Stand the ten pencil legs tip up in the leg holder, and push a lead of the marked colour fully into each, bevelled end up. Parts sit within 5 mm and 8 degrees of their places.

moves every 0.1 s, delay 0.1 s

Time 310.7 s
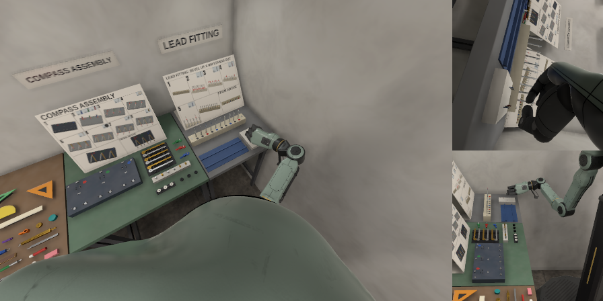C556 R537665393494537593402479502000t522543629i524569631m508552589r486548579e521656273 E514556

R503514499508501499500
hold
hold
hold
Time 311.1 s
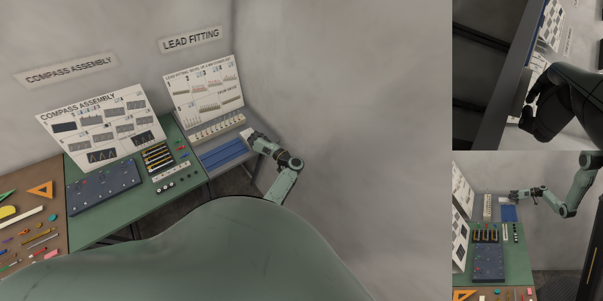C556 R539670392495524597402481500000t522543629i524569631m508552589r486548579e520657270 E514556

hold
R499503499
R499506499
R500507500
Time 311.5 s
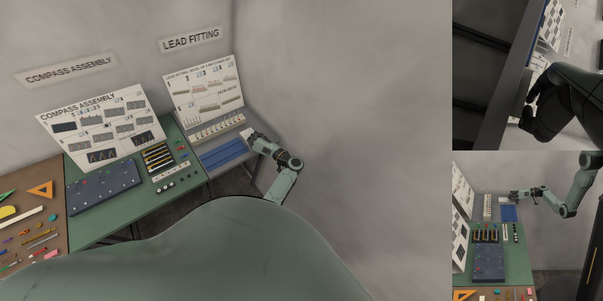C556 R539671392495524597402481500000t522543629i524569631m508552589r486548579e520657270 E514556

R500506500
R500504500
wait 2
Rt502503501i501496500
Rt502504501i501495500
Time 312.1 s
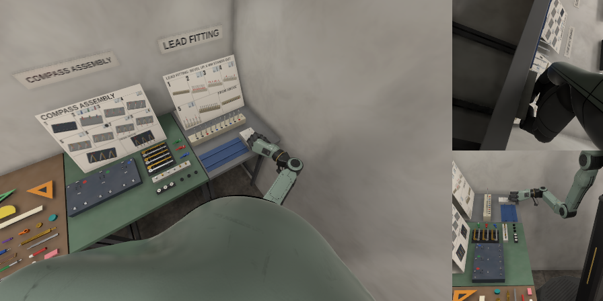C556 R539673392496524597402482500000t521544628i524569631m508552589r486548579e520657270 E514556

Rt502504500i501495500
Rt501505500i500496500
Rt501502499i500498499
Rt502504497i501496497m500500497r500500498
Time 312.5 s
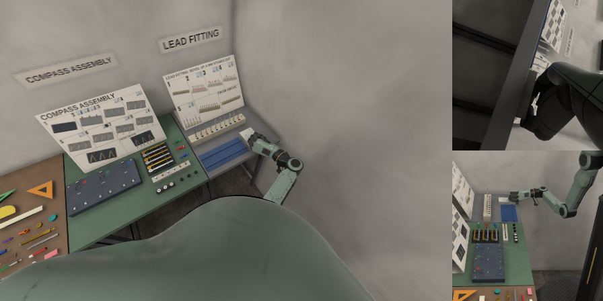C556 R539673392496524597402482500000t521547629i525565631m508552589r486548579e520657270 E514556

Rt502504498i501496498m500500496r500500496
Rm500500496
Rm500500496r500500496
R500501500m500500496
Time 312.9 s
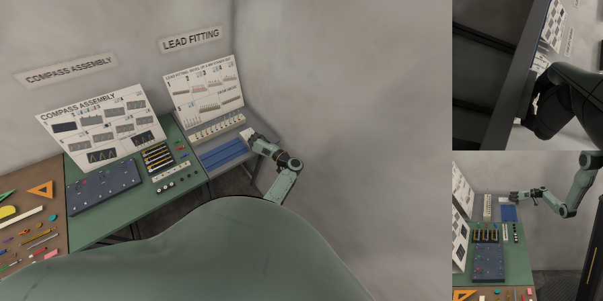C556 R539673392495524597402482500000t521549628i525563631m508552586r486548576e520657270 E514556

R499498500r500501497
R499492500499500500500m500501497
R500484500497500500500r500501498
R495478504494500500500r500501499
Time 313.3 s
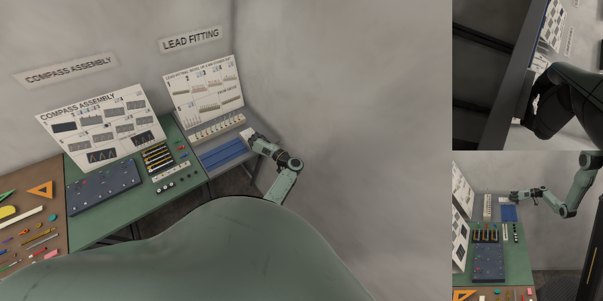C556 R539671391495525597402482500000t522549629i526562630m508553581r486549572e520657270 E514556

R486475510492500501500t501502499
R475475516490500501500m500500501r500500501
R467475522489500501500i500499499
R462475525489500501500
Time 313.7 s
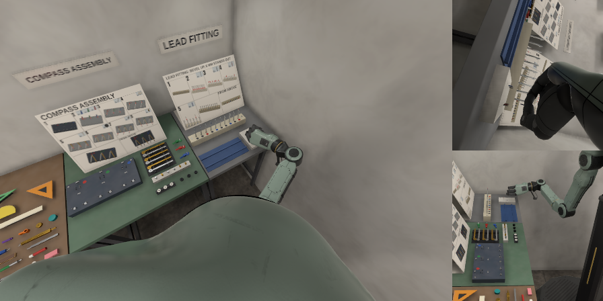C556 R533661395495536593402481502000t522549629i526562630m508553580r486550571e519656273 E514556

R460476525490500501500i500498499
R460476526489499501500t500503498
R461477527489499501500m500500499r500500499
R465484529490500501500t501504498m500500498r500501498
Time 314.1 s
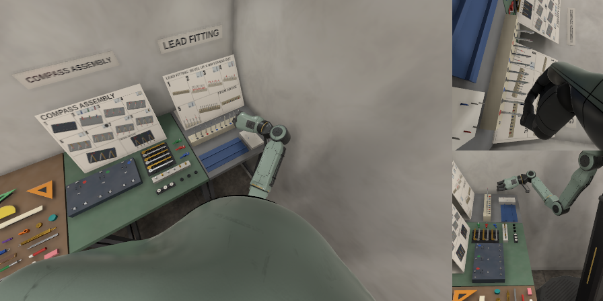C556 R516651407495551586402481506000t522549629i525562630m508553581r486550572e518653284 E514556

R470494531491500501500i501497499
R479502526493500501500
R489508516496500500500m500500501r500500501
R497508506
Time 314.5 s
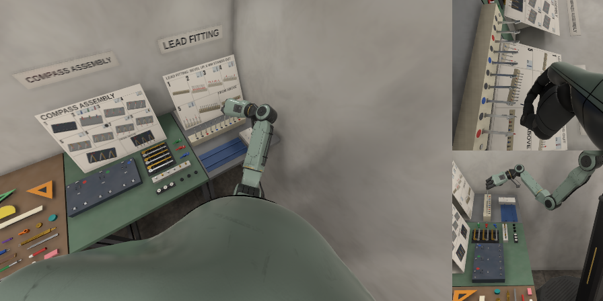C556 R503648419494563578402481509000t522549629i526562630m508553579r486551570e516646298 E514556

R500503501
hold
Rt500503498i500498499m500500499r500500499
Rt500502498i499499499m500499500r500499500
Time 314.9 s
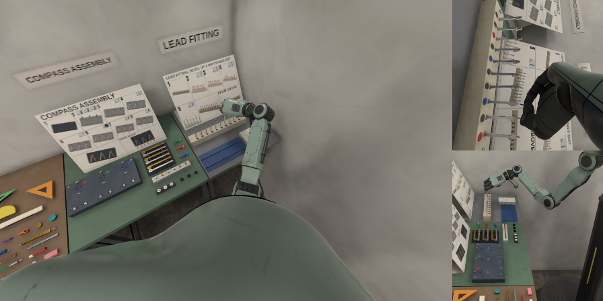C556 R502650420495564577402481509000t522549629i526562630m508553580r486551571e515645299 E514556

R500501500m500500501r500499501
R500501499i500499500
R499502499m500500501
hold
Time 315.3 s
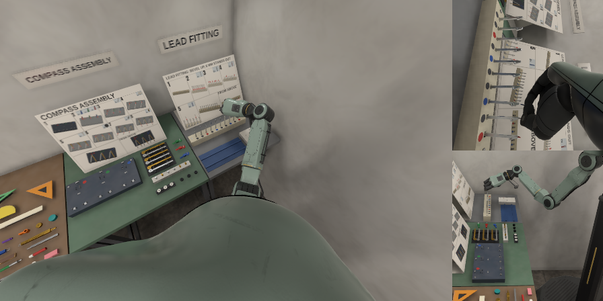C556 R502651420495564577402481509000t522549628i525562630m508553581r486550572e515646299 E514556

R500502500t501502499m500500501
Rr500500501
R500501501
hold
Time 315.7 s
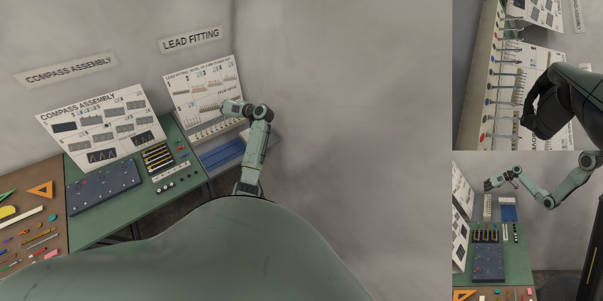C556 R502651420495564577402481509000t522549629i525562630m508553581r486550572e515646299 E514556

R499500500502500501500
R499500499505500501500i500498499
R500501498509500502500
R501501497513500503500
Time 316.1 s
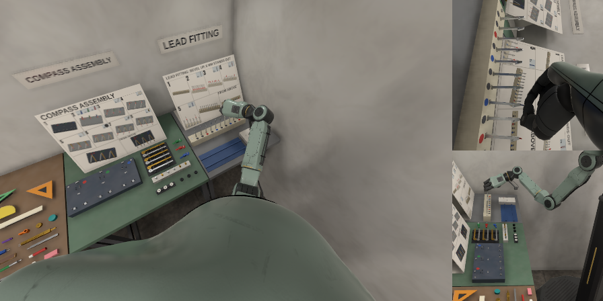C556 R501651420494561579402480508000t522548629i525562630m508553582r486550573e515647297 E514556

R501501496515500503500
R501501496516501503500t501503499m500500499r500500499
R500502496516501503500t501504498i501497498m500500498r500501498
R500502496516501503500
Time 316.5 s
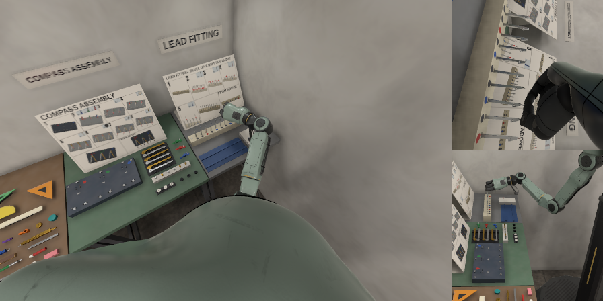C556 R502651419492543590403474504000t522549629i525562630m508553581r486550573e513651289 E514556

R501502497515501503500
R501502497514500503500
R501502498511500503500i500497499
R501502499
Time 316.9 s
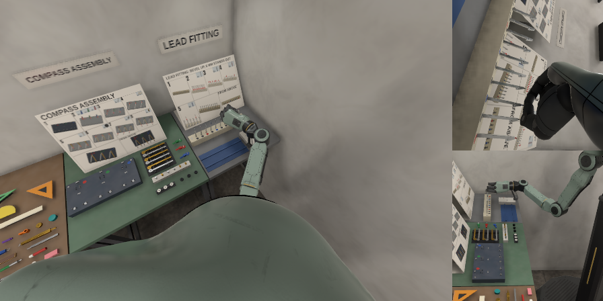C556 R502650418491521597405469498000t522549629i526562630m508553580r486551571e512654283 E514556

hold
hold
Rt501503499i500498499
Rt501503498
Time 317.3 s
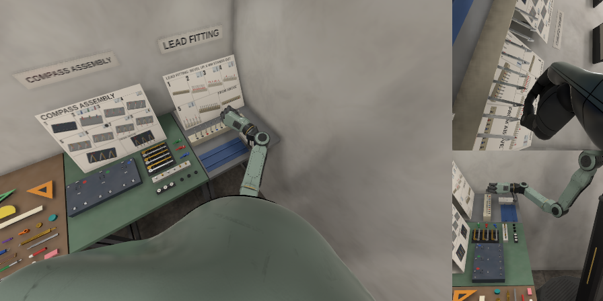C556 R502650418491517598405468497000t522549629i525562630m508553580r486551571e512654282 E514556

R499500500t501504498m500500499r500500499
R498500499
R498500499
Rt501502499
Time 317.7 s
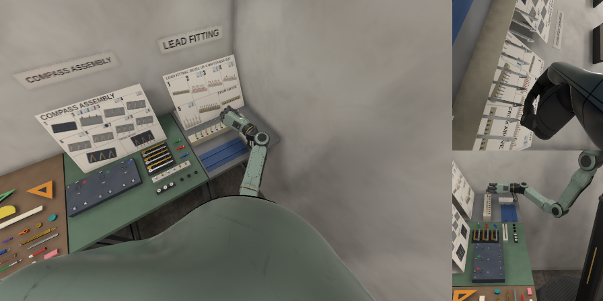C556 R502650418491517598405468497000t521549629i525562630m508553579r486551570e512655282 E514556

Rm500500502r500499501
Ri500499499r500499502
Rm500500502
hold
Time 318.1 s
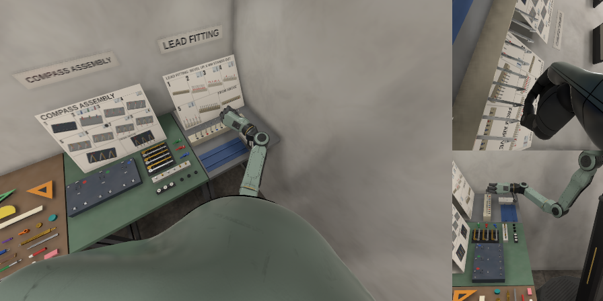C556 R501650418491517598405468497000t522549629i525562630m508553580r486550572e512655282 E514556

R500501500
R500502499
R500501499
R499500500i500498499
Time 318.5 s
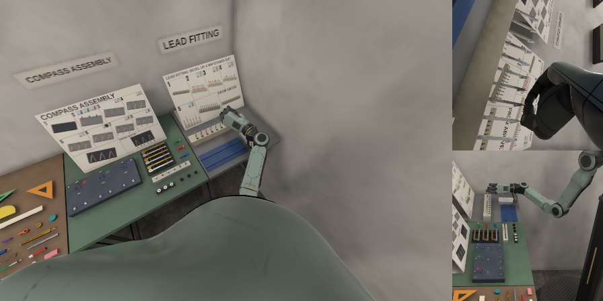C556 R501651418491517598405468497000t522549629i525563630m508553581r486550572e512655282 E514556

R498500500
Rm500500501
Rr500500501
hold
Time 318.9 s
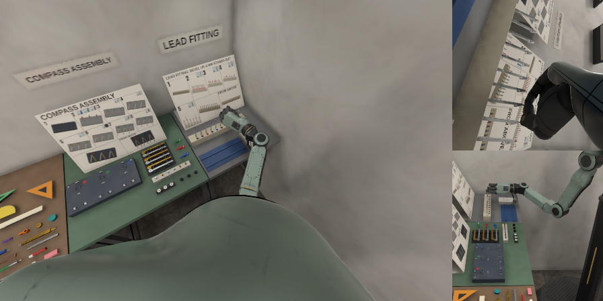C556 R501651417491517598405468497000t522549629i525563630m508553582r486550572e512655282 E514556

hold
R501500501t502503498i501497498
R502500502m500500501r500500501
R502501501t501503498
R501502500i500497499m500500501
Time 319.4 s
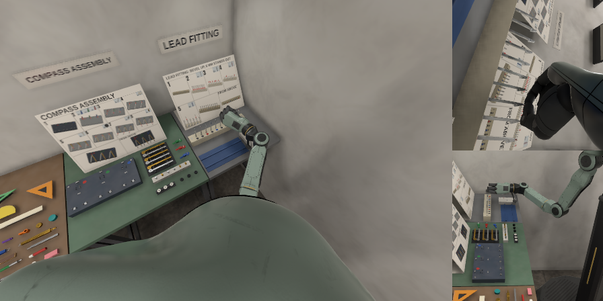C556 R501651418491517598405468497000t522549628i526563630m508553582r486550573e512655282 E514556

R500502500m500500501
R499502501t501502499
Rt500501500i500499500
Rt501500500i500501500m500500499
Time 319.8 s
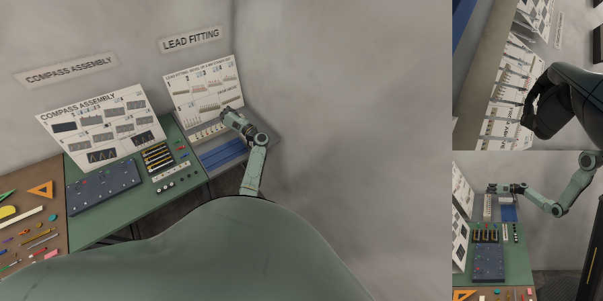C556 R501651418491517598405468497000t522549629i525562630m508553583r486550574e512655282 E514556

Rt500499500
Ri500501500
Rt500498500i500502500
Rt500496500i500504500m500500502r500500501
Rt500494500i499506500m500500503r500499503
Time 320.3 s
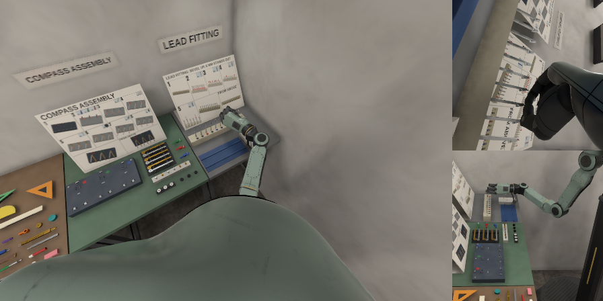C556 R501652418491517598405468497000t522548629i525564630m508553582r486550574e512655282 E514556

Rt500496500i499505500m500500505r500499504
Rm500500505r500499504
Rm499500503
R500498500m499500502
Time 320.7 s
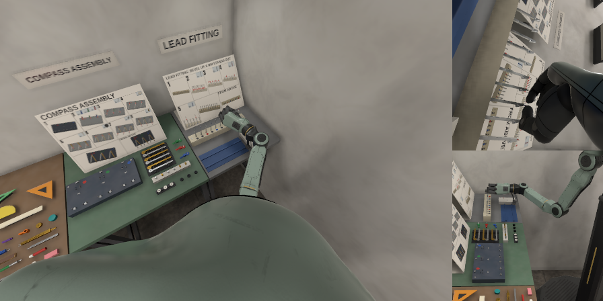C556 R501651418491517598405468497000t522543629i524570630m508552588r486549578e512654282 E514556

R500495500m500500501r500500501
R500493500
R500492500
R500494500
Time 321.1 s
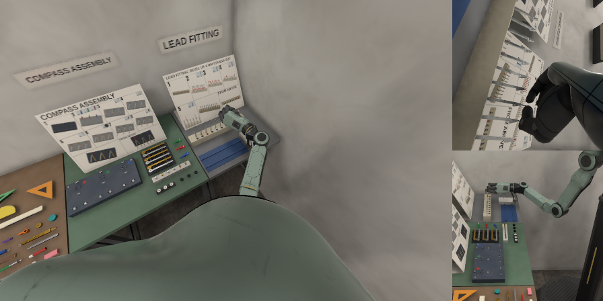C556 R501650418491517598405468497000t522542629i524570630m508552589r486548580e512654282 E514556

R500496500
hold
hold
hold
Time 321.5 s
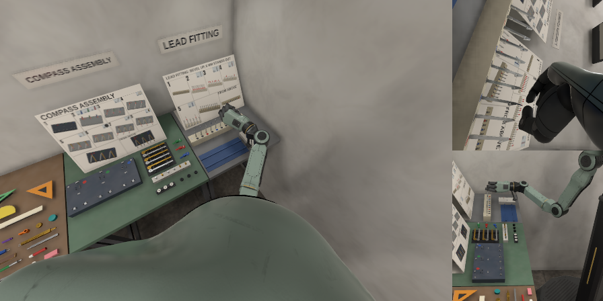C556 R501648418491517598405468497000t522542629i524570630m508552589r486548580e512654283 E514556

R501500500496500500500t500504500i500497500
R500499500492500501500t501505500i501495500
R500497501485499501500
R500497501479498502500t500504500i500495500
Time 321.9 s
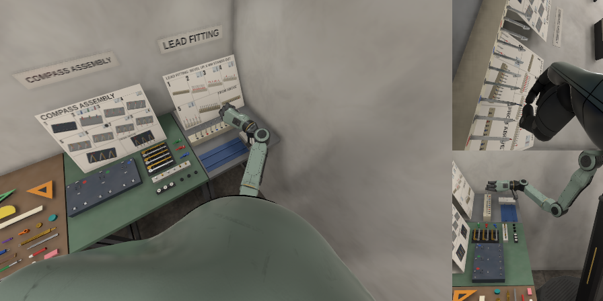C556 R501648418491525596406467499000t522546629i525567631m508552589r486548580e512654283 E514556

R501496502474498502500t500504500i500496500
R501497502472498502500t500503498i500496498r500500499
R501496503471498503500t502512493i503488493m500500497r500500497
R501497503470498503500t503519487i504481487m500499496r500500496
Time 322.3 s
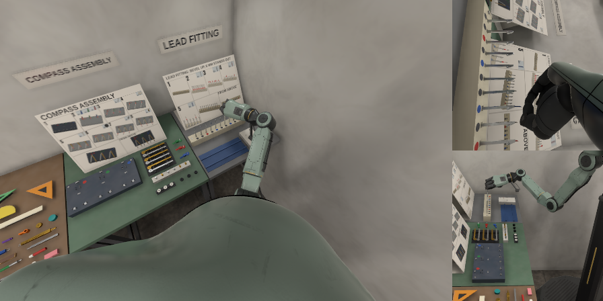C556 R501648418487560579406466510000t522549628i525564630m508552589r486548579e515649293 E514556

R501497503469498503500t504522485i505479485m500500496r500500496
R501498503469498503500m500500496r500500497
R500498503470498502500i504481486m500500496r500500497
R500498503472498502500m500500496r500501497
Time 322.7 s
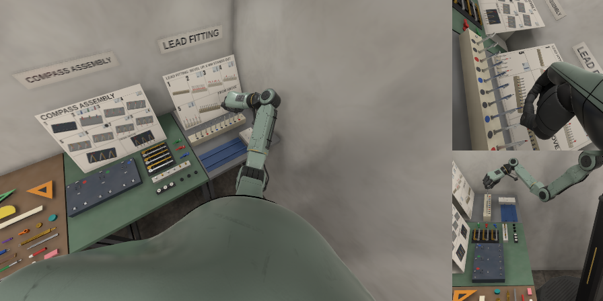C556 R502648418481588544407469522000t522549628i525562629m508552584r487548574e519636310 E514556

R500498502475498503500m500500496r500501497
R501499502478498502500m500500496r500501497
R500501502483499501500t504522486m500500497r500501497
R499505503491500500500m500501497r500501497
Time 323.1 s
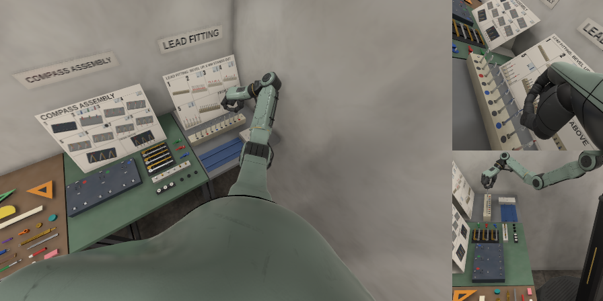C556 R502649417477597509408476529000t522550628i526562629m508552578r486550570e522619325 E514556

R499507502497500500500r500501498
Ri504480486m500502499r500502499
hold
hold
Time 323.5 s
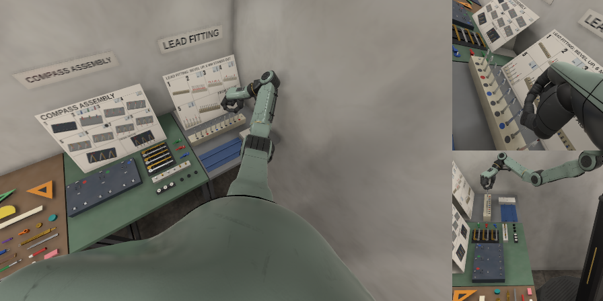C556 R501651418477597504408477531000t522550628i526562630m508554576r486552568e523614329 E514556

R500500500500500500500
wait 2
R500501500
R500503500
R500503500
R500502501
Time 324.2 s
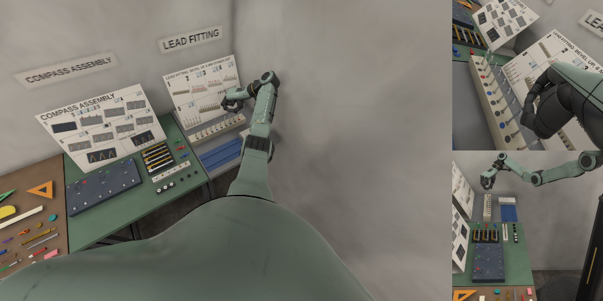C556 R501651418477597504408477531000t522550628i526562630m508554576r486552568e523614329 E514556

R501502500
R501503500
R500505500
R500507500
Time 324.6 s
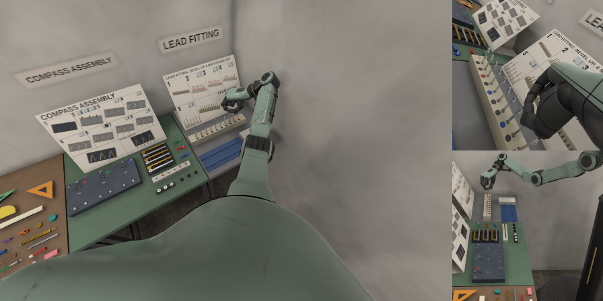C556 R502652418477597504408477531000t522550628i526562630m508554576r486552568e523614329 E514556

R499508499
R498509499
R497509499
R496509499
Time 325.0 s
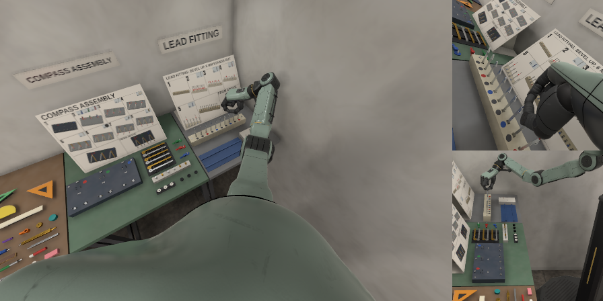C556 R501652418477597504408477530000t522550628i526562629m508554576r486552568e523614329 E514556

R496509499
R496509499
hold
hold
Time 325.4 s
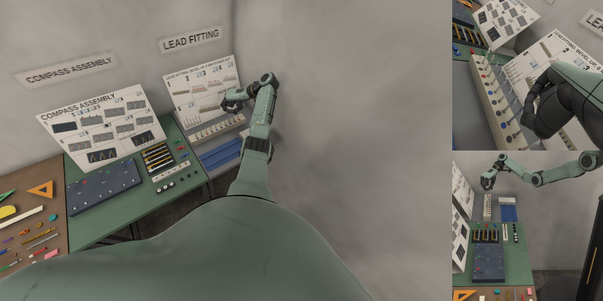C556 R501652418477597505408477531000t522550628i526562629m508555576r486552568e522615329 E514556

hold
hold
R497509501
hold
